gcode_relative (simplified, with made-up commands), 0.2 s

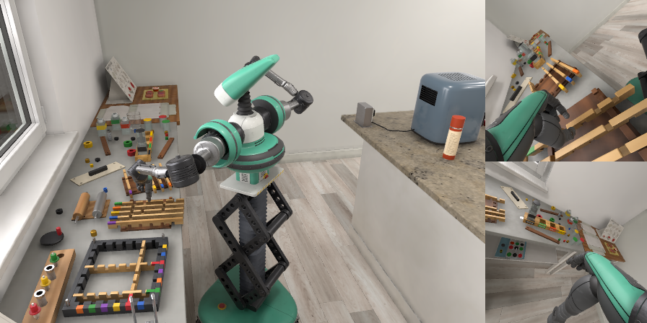R 319 -398 332, 1 1 -100, 99 17 1, 96, tips 15 -12 123, 21 106 124, 4 106 125, -13 107 122, -28 104 102. L 306 342 60, 0 0 -100, -62 78 0, 9, tips 15 -30 124, 15 -64 125, 7 -43 74, -10 -40 66, -22 -39 59. Base. Camera -825 1366 962, 47 -76 -44, -85 -53 -1

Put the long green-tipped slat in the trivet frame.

T2 G91 G1 X1.8 Y0.0 Z-10.1 A0.0 B0.0 C-0.6 S9.0
